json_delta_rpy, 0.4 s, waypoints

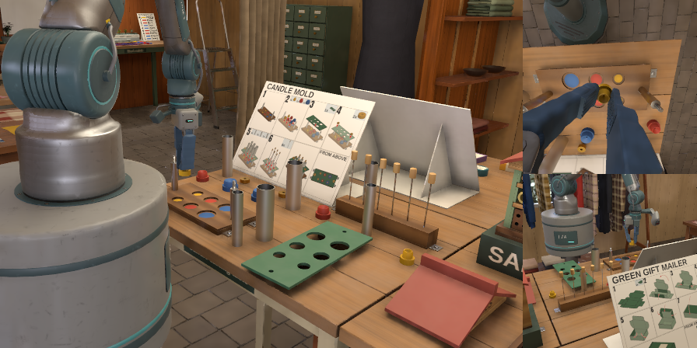R 277 418 117, -1 -1 -100, -8 100 -1, 19. Base. Camera 60 -791 522, 31 89 -33, 95 -32 3

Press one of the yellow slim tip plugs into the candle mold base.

{"arm": {"position": {"x": -15.5, "y": 28.1, "z": -57.4}, "rotation": {"roll": 0.3, "pitch": -0.3, "yaw": 0.0}, "grip": 0.00}, "base": {"forward": 0.0, "left": 0.1, "turn_left": 0.0}}
